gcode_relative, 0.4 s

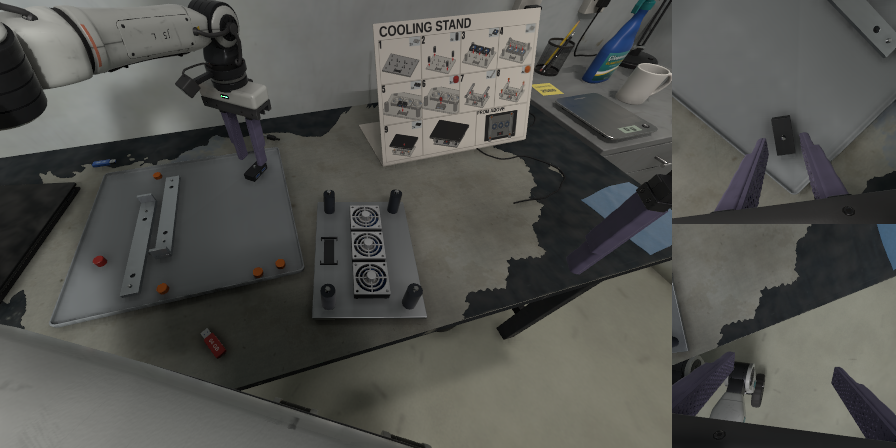R 392 -295 168, 0 0 -100, 0 -100 0, 128. L 605 339 56, 0 0 -100, 18 98 0, 42. Base. Head 15 52. Camera 143 19 468, 60 16 -78, 25 -97 0

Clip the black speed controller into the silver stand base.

T2 G91 G1 X-0.9 Y-0.1 Z-32.3 A0.1 B-0.4 C0.1 S42.3
